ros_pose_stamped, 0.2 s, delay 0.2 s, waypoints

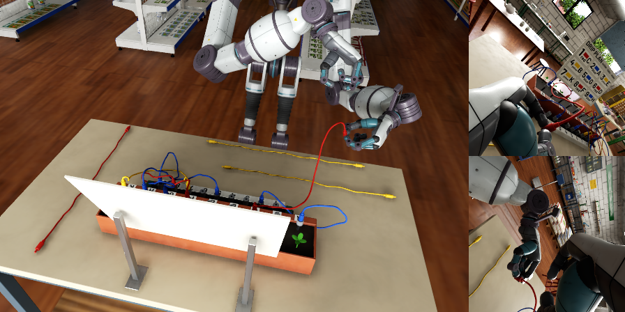R 616 249 338, 63 -6 -77, 9 100 0, 13, tips 24 35 133, 26 81 135, 9 54 93. L 669 298 198, 10 -96 -25, -97 -15 18, 0, tips 24 -45 132, 27 -71 135, 9 -56 79. Base. Camera 1589 101 861, -74 -13 -66, -21 98 4
right_pose: {position: {x: 0.6162, y: 0.2486, z: 0.3379}, orientation: {x: 0.040, y: 0.940, z: -0.016, w: 0.338}}
right_gripper: {position: 0.0125}
right_thumb: {thumb_x: 0.0244, thumb_y: 0.0348, thumb_z: 0.1329}
right_index: {index_x: 0.0259, index_y: 0.0810, index_z: 0.1351}
right_middle: {middle_x: 0.0088, middle_y: 0.0544, middle_z: 0.0926}
left_pose: {position: {x: 0.6691, y: 0.2975, z: 0.1981}, orientation: {x: 0.636, y: -0.471, z: 0.413, w: 0.450}}
left_gripper: {position: 0.0000}
left_thumb: {thumb_x: 0.0244, thumb_y: -0.0451, thumb_z: 0.1319}
left_index: {index_x: 0.0271, index_y: -0.0707, index_z: 0.1350}
left_middle: {middle_x: 0.0085, middle_y: -0.0559, middle_z: 0.0786}
base: {forward: 0.0000, left: 0.0000, turn_left: 0.000}

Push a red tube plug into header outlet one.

right_pose: {position: {x: 0.6287, y: 0.2938, z: 0.3246}, orientation: {x: 0.040, y: 0.940, z: -0.012, w: 0.338}}
right_gripper: {position: 0.0132}
right_thumb: {thumb_x: 0.0245, thumb_y: 0.0348, thumb_z: 0.1329}
right_index: {index_x: 0.0259, index_y: 0.0809, index_z: 0.1352}
right_middle: {middle_x: 0.0088, middle_y: 0.0548, middle_z: 0.0919}
left_pose: {position: {x: 0.6757, y: 0.3026, z: 0.2224}, orientation: {x: 0.518, y: -0.508, z: 0.466, w: 0.507}}
left_thumb: {thumb_x: 0.0258, thumb_y: -0.0560, thumb_z: 0.1269}
left_index: {index_x: 0.0292, index_y: -0.0593, index_z: 0.1289}
left_middle: {middle_x: 0.0086, middle_y: -0.0542, middle_z: 0.0796}
base: {forward: 0.0000, left: -0.0006, turn_left: 0.000}
